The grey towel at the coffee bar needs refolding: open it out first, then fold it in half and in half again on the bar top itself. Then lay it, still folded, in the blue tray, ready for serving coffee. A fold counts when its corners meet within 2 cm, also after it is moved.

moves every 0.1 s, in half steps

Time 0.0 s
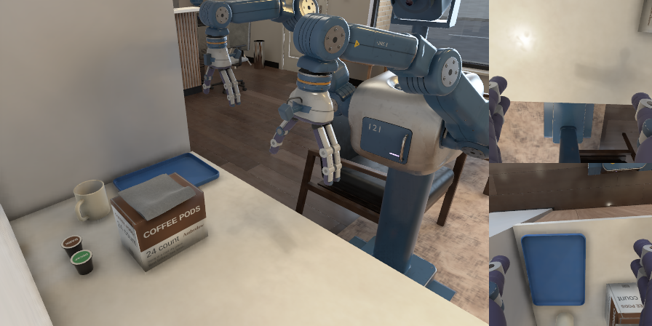C529 R477580504495600499567503426126t500425646i512574647m488574647e560527565 L528580396492600496430498572126t500575645i512426647m488426647e614544447

R578468532498492498500t500501500i500499500m500499500 L660514561496488500500t500499500i500501500m500501500
R586474551t500512500i500488500m500488500 L652528577502498502500t500488500i500512500m500512500
R583474545498496494500 L656538575508498505500
R580470531t500510499i500490499m500490499 L630510555509500507500t500490499i500511499m500511499
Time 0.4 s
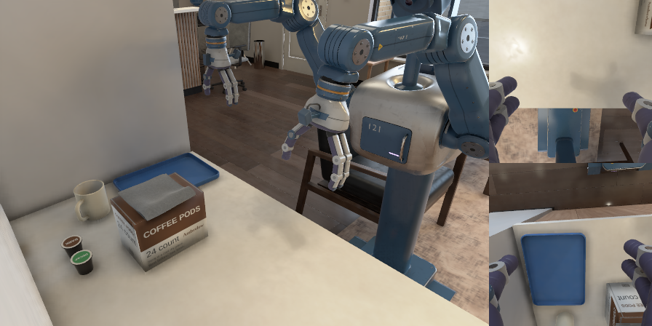C529 R479580507499600501565502424109t500436646i512562647m488562647e560527564 L533585400480598496435489575110t500564646i512438647m488438647e626531458

R577472518496494500500t500507499i500490499m500490499 L601484536509502511500t500493499i500510499m500510499
R573474512498494498500t500506500i500489500m500489500 L592486531509502513500t500494500i500511500m500511500
R575474520t500506500i500488500m500488500 L595498538511502511500t500494500i500512500m500512500
R576472526496494498500t500506500i500488500m500488500 L597500546511502511500t500494500i500513500m500513500
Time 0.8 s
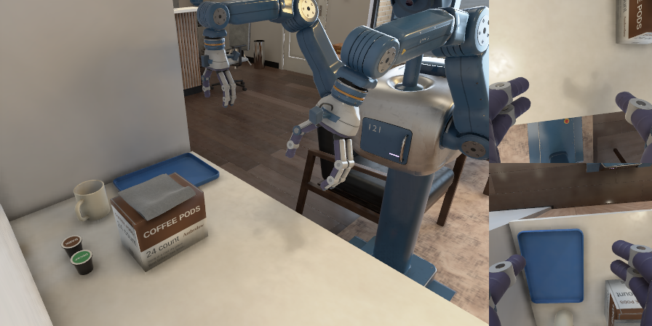C529 R477581503499600501564502424088t500444646i512549647m488549647e559526562 L532583396463593500442477578089t500556646i512451647m488451647e632527458

R577474518494496500500t500507500i500488500m500488500 L597502544509510509500t500492500i500512500m500512500
R573478496494498500500t500508500i500488500m500488500 L599508536506522504500t500492500i500512500m500512500
R566484477492502501500t500509500i500488500m500488500 L602516528504532500500t500491500i500512500m500512500
R565488471492502501500t500509500i500488500m500488500 L600522526504536500500t500491500i500510500m500510500
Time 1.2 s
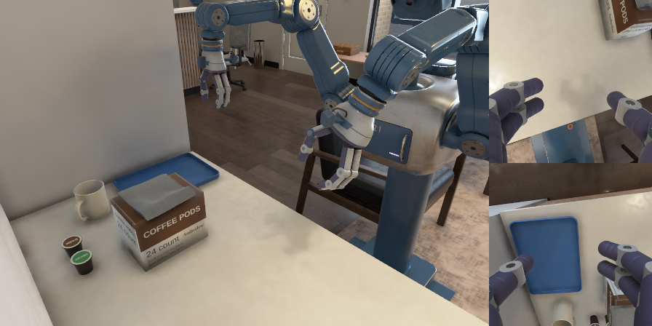C529 R474581494495600496560500420064t500453646i512535647m488535647e558526556 L535585393454589507461473588064t500547646i512465647m488465647e638525454

R568492475492502501500t500509500i500488500m500488500 L600522532504536500500t500491500i500505500m500505500
R572492482492504499500t500509500i500490500m500490500 L601518540504536500500t500491500i500503500m500503500
R574496484492504499500t500512500i500495500m500495500 L601516546504538502500t500489500
R574500484492502499500t500512500i500496500m500496500 L600518550506538502500t500496499i500506499m500506499
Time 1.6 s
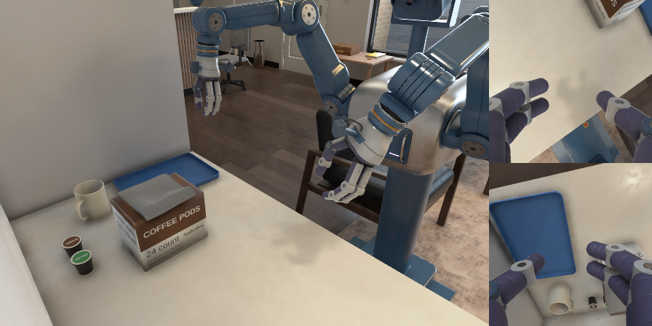C529 R469582480487599490555498416042t500466646i512525647m488525647e557527547 L539588387450585516488475596049t500535646i512469647m488469647e642526445

R576506484492502499500t500512500i500498500m500498500 L598520556508538505500t500497500i500501500m500501500
R577510488492502497500t500504499i500495499m500495499 L597520562509538507500t500495499i500503499m500503499
R579512492494502498500t500503500i500499500m500499500 L597518570509538509500t500487498i500508499m500508499
R581516494494502498500t500506498i500496499m500496499 L596516576509538509500t500498500i500501500m500500501
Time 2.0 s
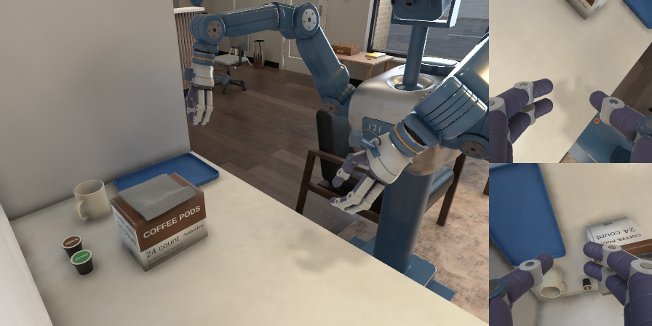C529 R464585467479596482551495414031t500474645i512521646m488521646e556529539 L545591385446580528516478596034t500527644i512475646m488475646e648527437

R581520496494504500500t500503500i500502500m500502500 L594514580509538511500t500502501i500496501m500496501
R580524498492504499500 L592512584511538513500
R580530500492502497500 L593510590513538515500
R578532504494502498500 L591508594515536515500
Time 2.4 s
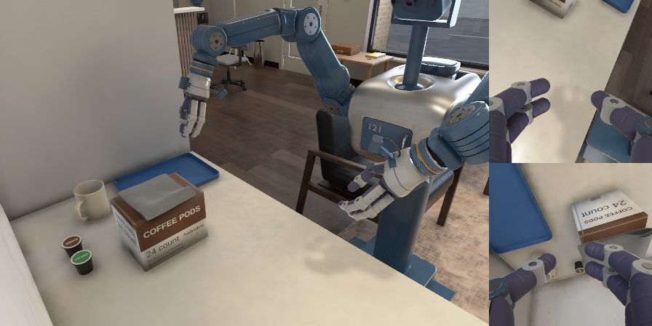C529 R459588454469591472547489412030t500476645i512523646m488523646e556530533 L552595386444572540542483589043t500531645i512470647m488470647e654528430

R576536504494502500500 L589506595515538517500
R576538506494502500500 L589504595515538517500
R576542506494502500500 L589502595515538517500
R573546510494504500500 L586498597515538517500
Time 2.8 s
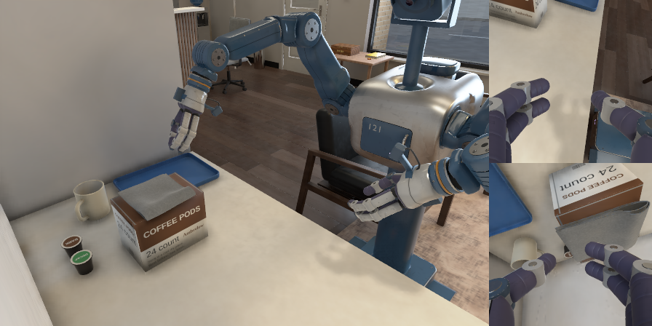C529 R454591441457582463545484412030t500476645i512523646m488523646e555533527 L559598389444562554563490577044t500531645i512470647m488470647e660531423

R575546516496504498500 L580496597515536515500
R576548522500502496500 L576492596515534513500
R579542537505502492500 L567488592513526507500
R586538555507500487500 L557482587
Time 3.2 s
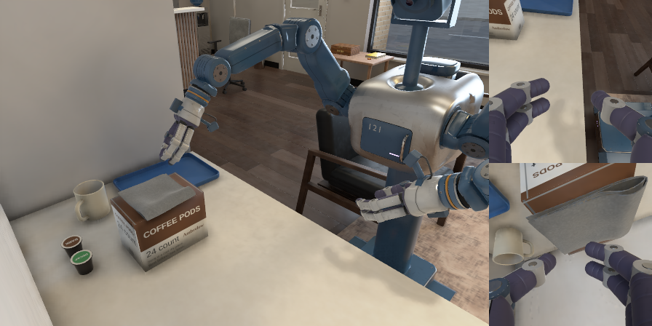C529 R450593431450576458544480412030t500476645i512523646m488523646e555535521 L564601391447556564576497565044t500531645i512470647m488470647e662535419

L551476586512508497500
hold
hold
hold
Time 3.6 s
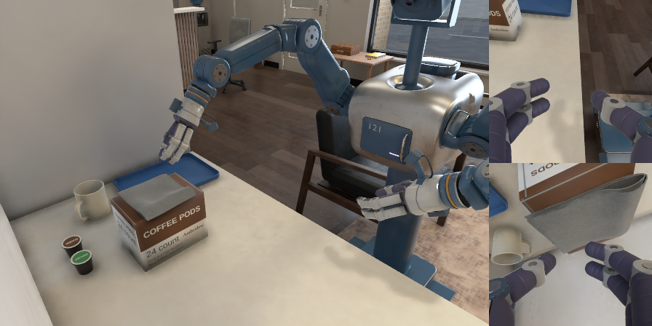C529 R450593432450575457544479413030t500476645i512523646m488523646e554536521 L565601391447555564576497565044t500531645i512470647m488470647e663535419

R595534572
R596534574 L548480582
hold
hold
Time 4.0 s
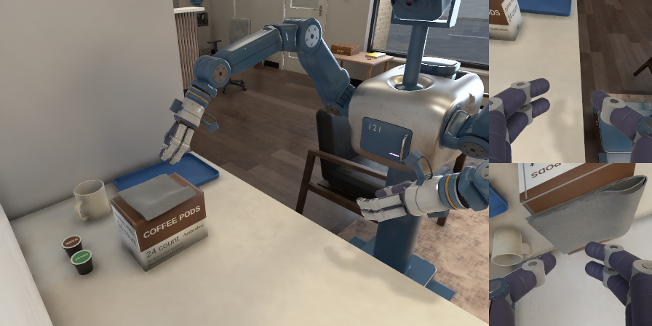C529 R450594432450575457544479413030t500476645i512523646m488523646e555535522 L565601392447555564576497565044t500531645i512470647m488470647e663535419

L548476580
hold
R593534572
R593544572
R593558570514498481500
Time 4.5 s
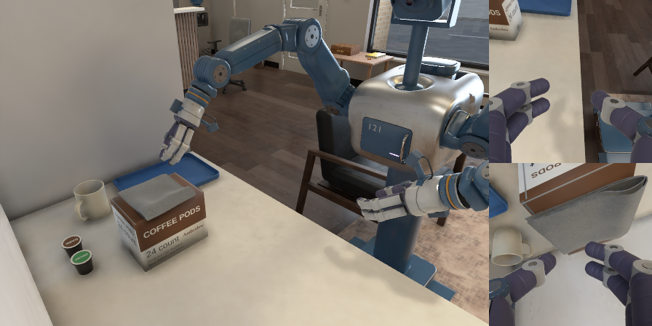C529 R450594432450575457544479413030t500476645i512523646m488523646e554535522 L565601391447555564576497565044t500531645i512470647m488470647e663535419

R591574570512498477500
R589582567510498477500
R589578569512498479500
R593568570512498479500
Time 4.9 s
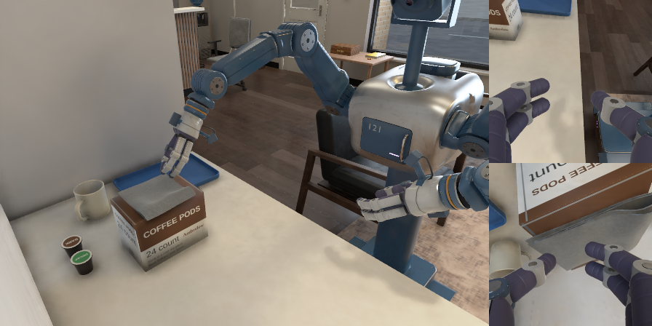C529 R449603432454577456544477413030t500476645i512523646m488523646e551538520 L565601391447556564576497565044t500531645i512470647m488470647e663535419

R595558570
R597554570
R597548568513500483500
R595542568
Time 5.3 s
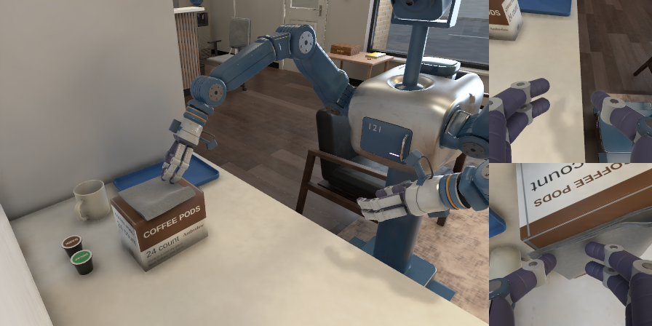C529 R449607432454577456544476413029t500477645i512523646m488523646e550539520 L565601391447555564576497565044t500531645i512470647m488470647e663535419

hold
Rt500499501
Rt500501501i500498501m500498501
R595540570512500481500t500505499i500496499m500496499
R595542568t500512496i500490497m500490497
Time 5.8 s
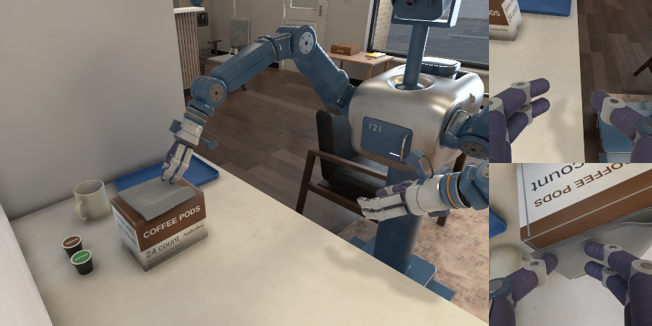C529 R449607432454577457543477413026t500479645i512522647m488522647e550539520 L565601392447555564576497565044t500531645i512470647m488470647e663535419

R595542568510502479500t500519493i500484495m500484495
Rt500517493i500484495m500486495
R597540572510504481500t500513495i500485496m500489497
R597540572512504481500t500508497i500486496
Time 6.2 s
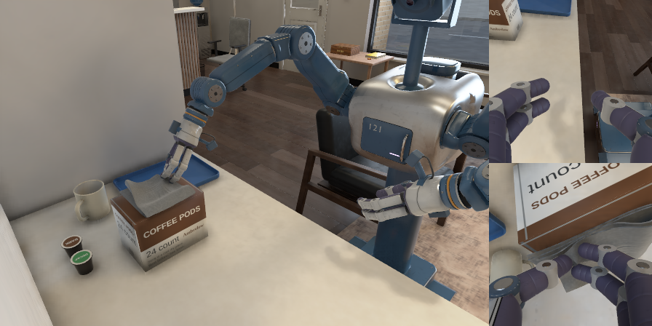C529 R449608431454577456541474412001t500493640i512516645m488508642e550540520 L565601391447555564576497565044t500531645i512470647m488470647e663535419

R595540570512504479500t500507498i500487497
R595540570512504479500t500509497i500486496m500494499
R595540570510504479500t500511495i500485495m500493498
R595542572510506479500t500511495i500487495m500492497
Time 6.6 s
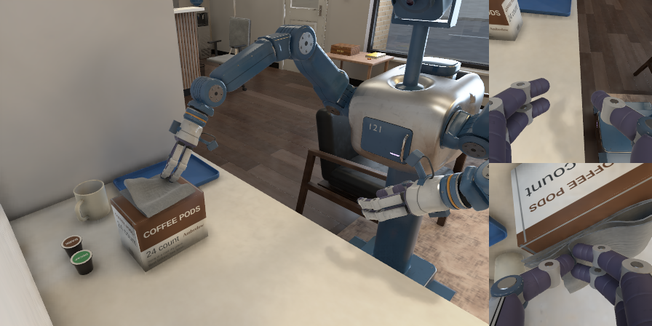C529 R450607431455578456536471411000t500495641i512510644m488507643e550540520 L565601391447555564576497565044t500531645i512470647m488470647e663535419

R593542572510506479500i500488496m500491497
R595540572510508479500t500511494m500490496
R595540572510506479500t500512494i500487496m500489496
R595542570510506479500
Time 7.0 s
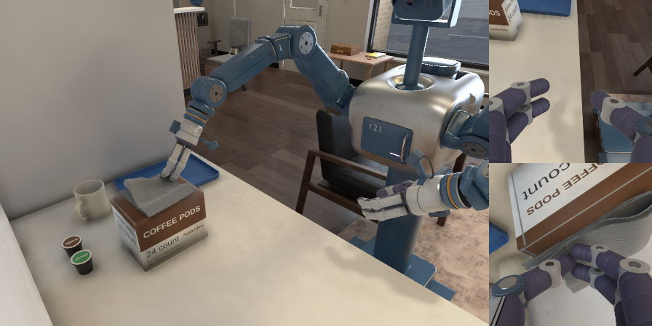C529 R450608432454578456530467410000t500495641i512508644m488507644e550540520 L565601391447555564576497565044t500531645i512470647m488470647e663535419

Rt500513493i500487495m500488495
hold
R593542570
hold
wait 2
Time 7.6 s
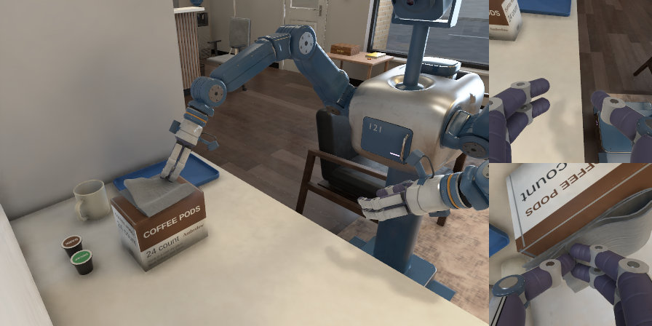C529 R450608432454578456528466410000t500496641i512508644m488507644e550540520 L565601392447555564576497565044t500531645i512470647m488470647e663535419

R593536570 L544474580
R595526572e458556450 L544462582512508495500e405522480
R595512572i500487495e458540450 L546450582e405506480
R597492572e460524451 L547434584e407492480
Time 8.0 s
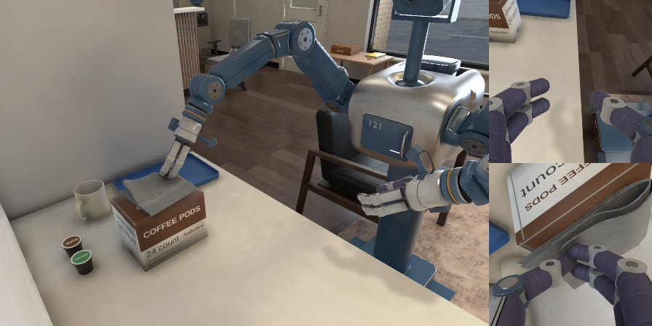C529 R449605432455578457528466410000t500495642i512507644m488507644e550537520 L565597391448555565576496565044t500531645i512470647m488470647e663532419

R601480572t500514493m500487495e460522451 L551424586e411488483
R602472572e462520453 L553416587e409486485
R602478572e460522451 L551420586e407488484
R601486572t500515492i500487494m500486494e460524451 L549426588e407490482
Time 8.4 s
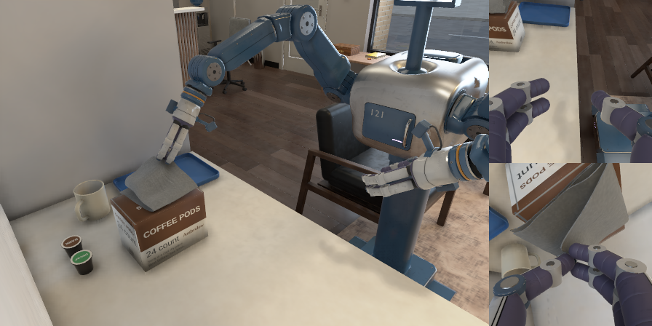C529 R449593432455578457528467410000t500495642i512507645m488507645e551527520 L565586391447556564576497565044t500531645i512470647m488470647e664522419

R601494572e458526450 L551432590e405492482
R602492574e458526450 L553434591e407492480
R604490575t500516491i500486494e458524450 L555432591e405490480
R604488577e458522450 L555428593e403488482
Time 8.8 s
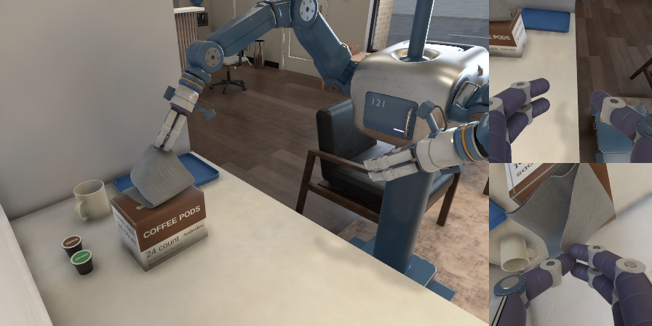C529 R449585432455578457528467410000t500495642i512506645m488507645e551518521 L565577391447556564576497565044t500531645i512470647m488470647e664513419

R604488577e458524450 L557428595514508495500e403488482
R604486577m500486493e458522450 L554426597e403488482
R606486577e458522450 L556426597e403488484
R608486577e458522448 L556426597e403486484
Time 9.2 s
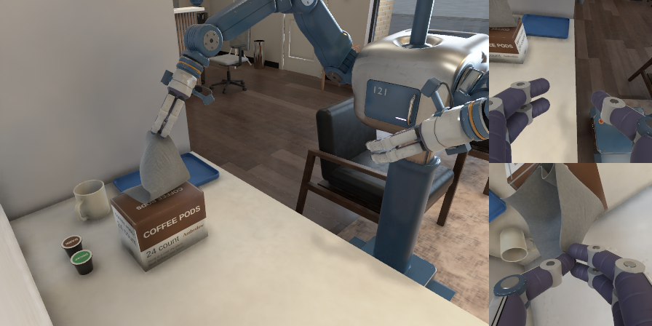C529 R449576432455578457528467410000t500495643i512506645m488507645e551508521 L565568391448555565576496565044t500531645i512470647m488470647e665504419

R610488579e458522448 L558426599e403486484
R610488579e458522448 L560426601e403486484
R610488579e458524448 L560426601e403486484
R610490579e456524448 L560428601e401488484
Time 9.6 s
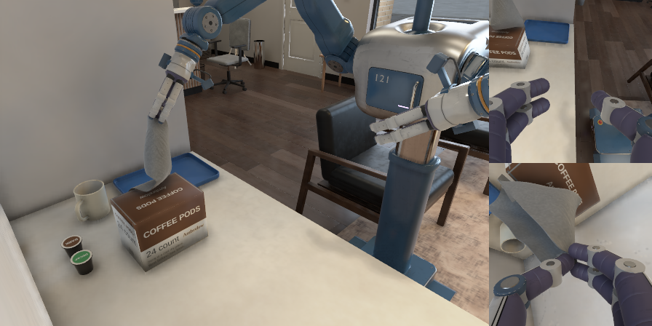C529 R449566432455578457528467410000t500495643i512506645m488507645e551498521 L565559391447555564576497565044t500531645i512470647m488470647e665495419

R610500581e456526446 L560436603e399490482
R610510581e454534446 L560446603514510495500e397498482
L560458603
R612532579
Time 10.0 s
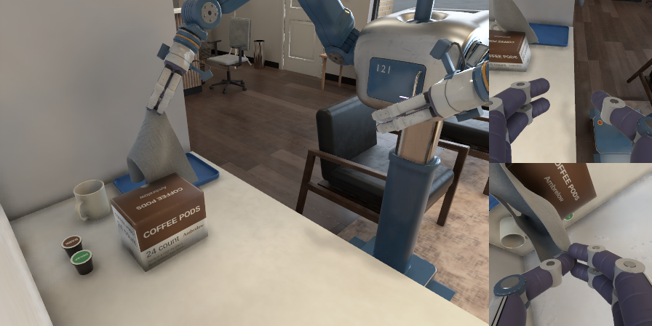C529 R449563432455578457528467410000t500495643i512506645m488507645e551492521 L565555391448555565576497564044t500531645i512470647m488470647e665488419

R612534579
hold
hold
hold
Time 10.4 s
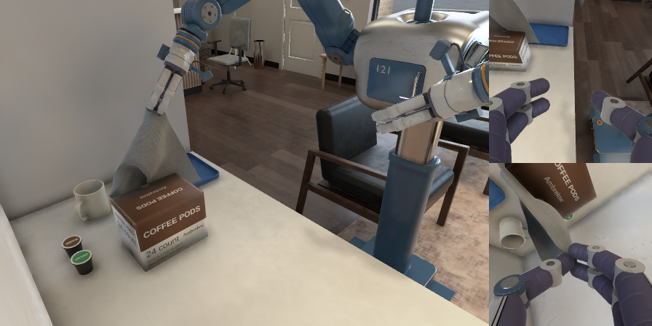C529 R449563432455578457528467410000t500495643i512506645m488507645e551492521 L565555391448555565576497564044t500531645i512470647m488470647e665488419

hold
hold
hold
hold
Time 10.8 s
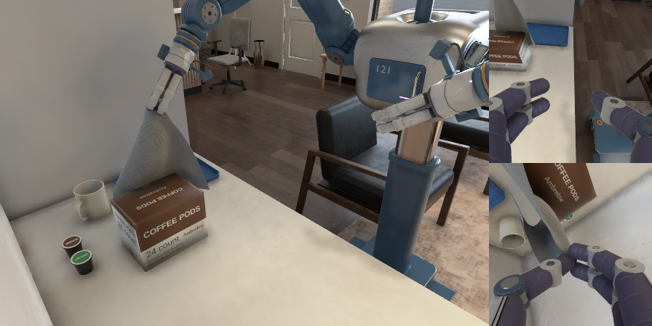C529 R449563432455578457528467410000t500495643i512506645m488507645e551492521 L565555391448555565576497564044t500531645i512470647m488470647e665488419

hold
hold
hold
hold
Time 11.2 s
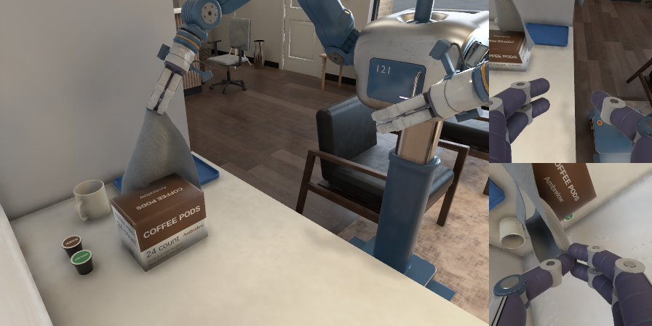C529 R449563432455578457528467410000t500495643i512506645m488507645e551492521 L565555391448555565576497564044t500531645i512470647m488470647e665488419

hold
R622522584516500479500 L560476605514508495500
R635508589518500475500 L558484607
R655494595525502470500 L555494609514506495500
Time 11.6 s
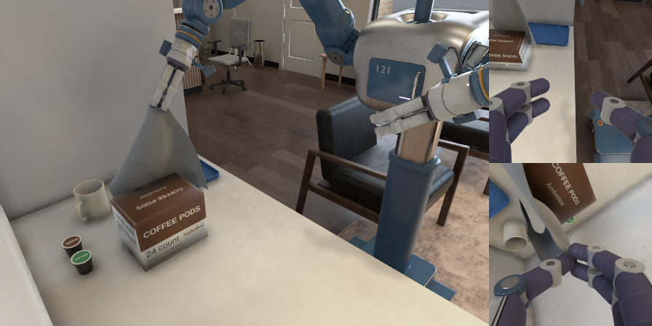C529 R452560432457581459526468409000t500495643i512506645m488507645e553491521 L564557392447555564576497565044t500531645i512470647m488470647e665489419

R672488602529504464500 L553504613512506495500
R690478608535508459500 L551516614512506495500
R699472614538510457500 L549526614512504495500
R705472619536516453500 L547532614514504495500
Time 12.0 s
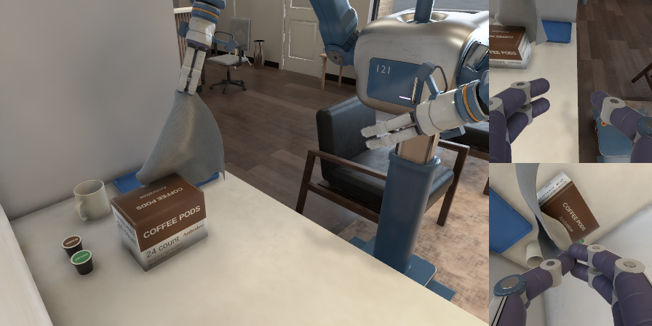C529 R470552436471592474516478404000t500495643i512506645m488507645e561487520 L562566395445556563575499566044t500531645i512470647m488470647e663489418

R705476625530526450500 L547534614516504495500
R698490626522538450500 L547534612520504496500
R694502628516548447500 L547534612522504496500
R691508624510556449500 L549536612525504494500
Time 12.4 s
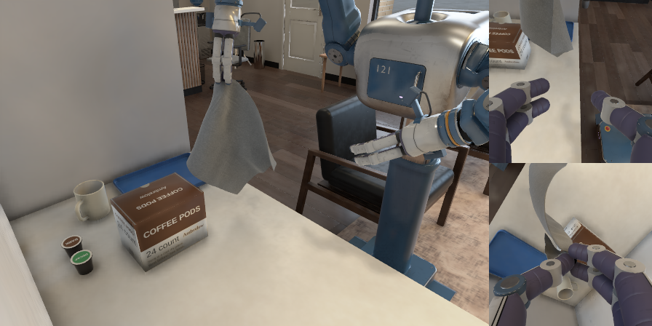C529 R490549440492598483485481403000t500495643i512506645m488507645e569483520 L559575398443552563574500567044t500531645i512470647m488470647e658492416

R679510619506560452500 L549536608527504494500
R665508614506562456500 L550534606527504494500
R652506609507562458500 L552532607527504494500
R634502603509564463500 L554528605525504492500
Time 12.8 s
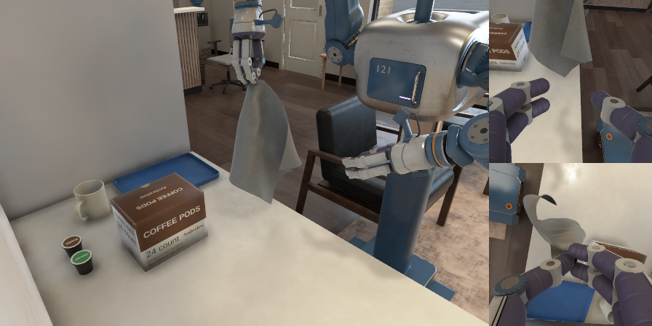C529 R505551443505597478444484419000t500495643i512506645m488507645e576479524 L557584401441547566574500567044t500531645i512470647m488470647e652496413

R618498600513566467500 L556526603525504492500
R607496595515566469500 L556524601525504490500
R601494592514566473500 L556524601527504490500
R597494590514568473500 L558524601
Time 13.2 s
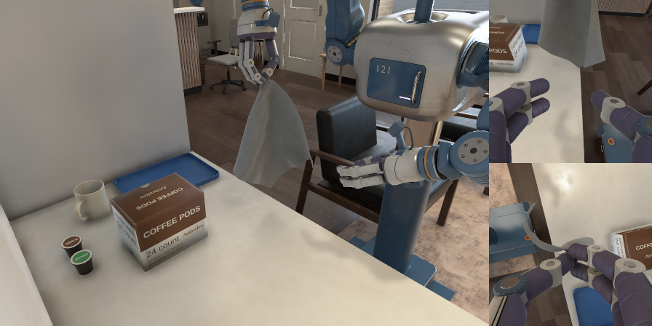C529 R510551444509597477412497453000t500495643i512506645m488507645e579477526 L555589402440544567575500567044t500531645i512470647m488470647e648500411

R593492588516566475500 L560522601527502488500
R589492587516566475500 L560520601527502488500
R587490587516568475500 L560520599527502488500
R585490585516568475500 L560520597
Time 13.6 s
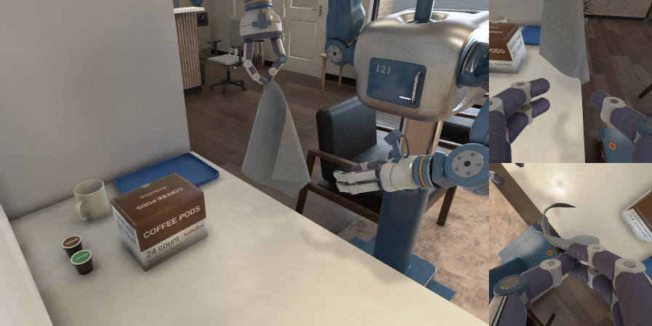C529 R512551445510597476401510496000t500495643i512506645m488507645e581477527 L554593404439542567574500567044t500531645i512470647m488470647e645502410

R583490585518568475500 L560522599525504488500
R583490585518566477500 L560522599527504488500
R581490585518566477500 L562524599
R583490585516566477500 L562526597525502488500
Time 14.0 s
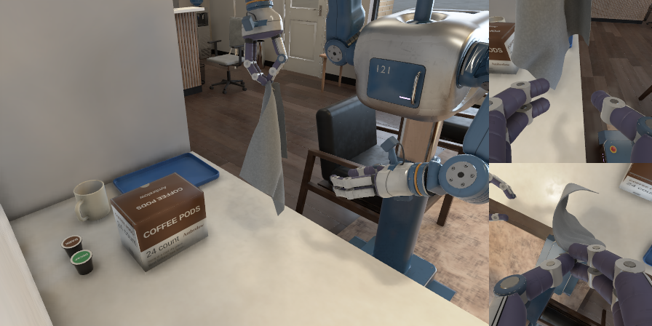C529 R513551444511597477411520541000t500495643i512506645m488507645e581477527 L553596405439540568575500567044t500531645i512470647m488470647e642505409

R583490585516568477500 L562526599525502488500
R583490587516568477500 L562526599525504488500
R581490585518570477500 L564528599525504488500
R581490585518568477500 L564530599525504490500
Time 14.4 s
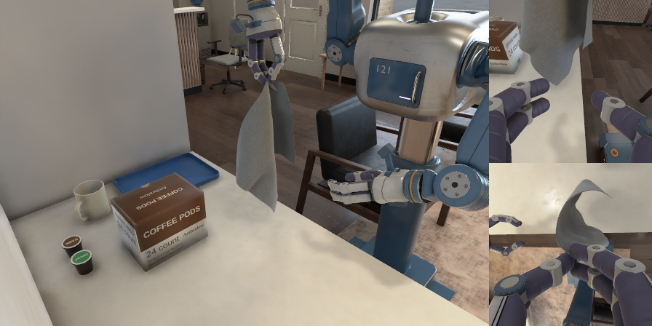C529 R514551445511597477442525577000t500495643i512506645m488507645e582477527 L552600406438538569574500567044t500531645i512470647m488470647e639508409

R582488583516566477500 L564532598525504490500
R581488585516566477500 L564534598525504490500
R581488585516562479500 L564534599
R581488585514552481500 L564532599525502488500
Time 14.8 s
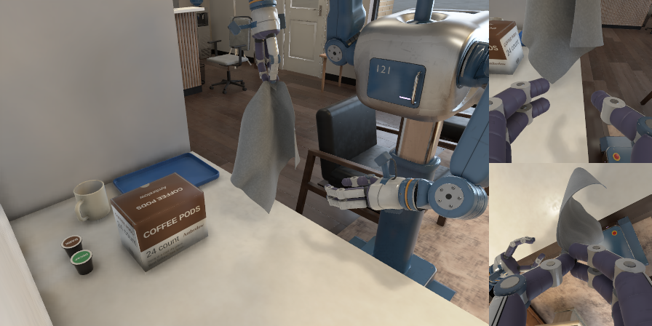C529 R515551445512597477482525595000t500495642i512506645m488507645e583477527 L551604407438535570575500567044t500531645i512470647m488470647e636511408

R579488585511538485500 L566528598
R578488583509522489500 L569522594523504488500
R578490583509510491500
R576490582
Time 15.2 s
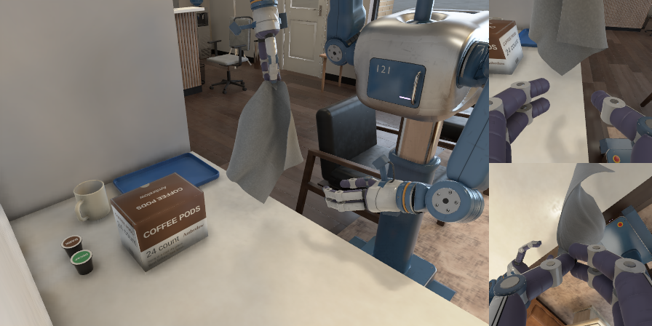C529 R516551445512596476495524597000t500495642i512506645m488507645e584476527 L551605407437534570574500567044t500531645i512470647m488470647e634513408

L573518592521504488500
hold
L571516594
hold
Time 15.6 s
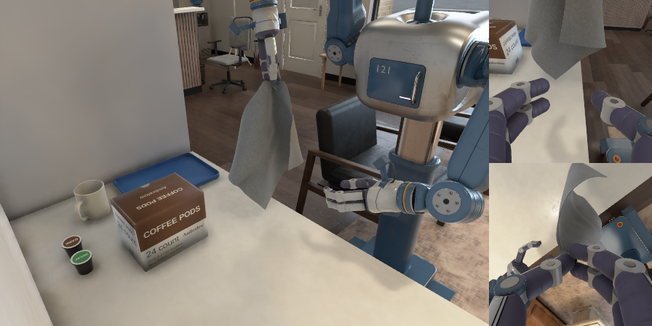C529 R516551445512596476495524597000t500495642i512506645m488507645e584476527 L551605407437534570574500567044t500531645i512470647m488470647e635513408

hold
hold
L571514594
hold
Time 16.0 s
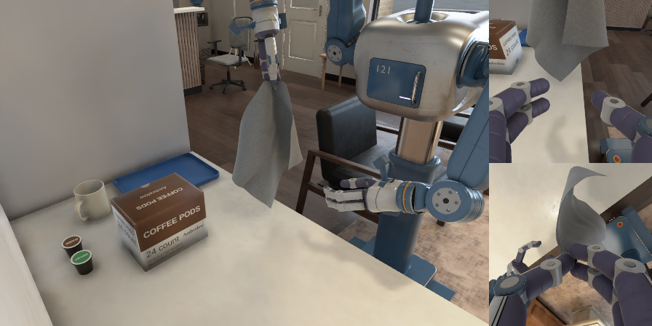C529 R516551445512596476495524597000t500495642i512506645m488507645e584476527 L551605407437534570574500567044t500531645i512470647m488470647e634513408

hold
hold
hold
hold
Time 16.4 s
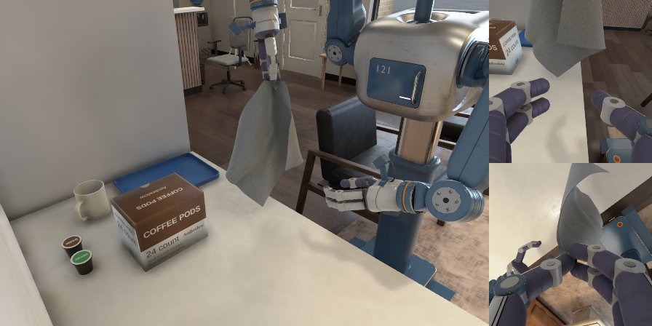C529 R516551445512596476495524597000t500495642i512506645m488507645e584476527 L551605408437534570574500567044t500531645i512470647m488470647e634512408

hold
hold
hold
hold
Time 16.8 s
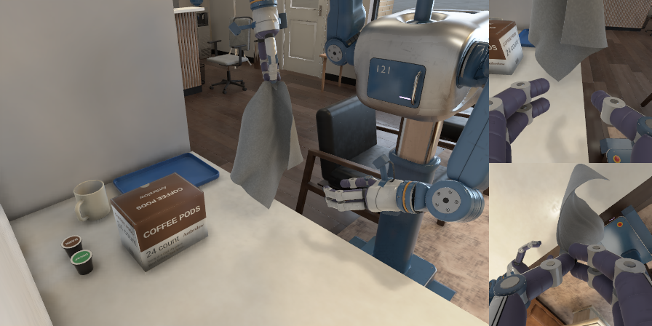C529 R516551445512596476495524597000t500495642i512506645m488507645e584476527 L551605408437534570574500567044t500531645i512470647m488470647e634512408

hold
hold
hold
hold
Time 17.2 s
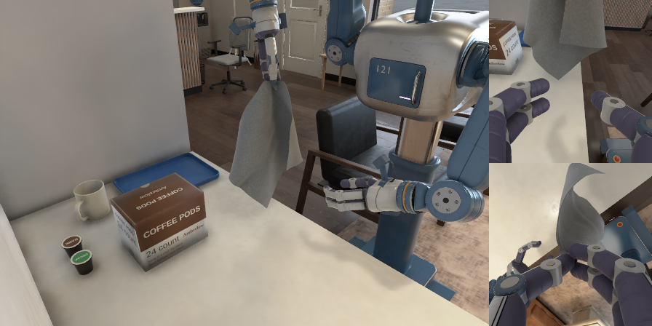C529 R516551445512596476495524597000t500495642i512506645m488507645e584476527 L551605408437534570574500567044t500531645i512470647m488470647e634512408

hold
hold
hold
hold
